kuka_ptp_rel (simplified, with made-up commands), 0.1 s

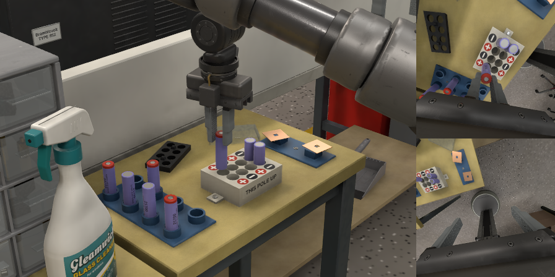R joints 156 9 -127 122 -34 44 -156, 377 -88 309, 0 0 -100, 0 -100 0, 110. L joints 115 27 -121 105 -66 17 93, 523 224 117, -1 0 -100, -95 -30 0, 21. Torso joints 850. Camera -281 972 681, 66 -59 -46, -67 -74 -2

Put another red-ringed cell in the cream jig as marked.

R: PTP_REL {A1 -0.03, A2 -0.03, A3 -0.01, A4 -0.05, A5 0.00, A6 0.01, A7 -0.02}
L: PTP_REL {A1 -0.30, A2 -1.53, A3 0.56, A4 -0.73, A5 -0.03, A6 0.52, A7 -0.65}
L: GRIP(16.0)
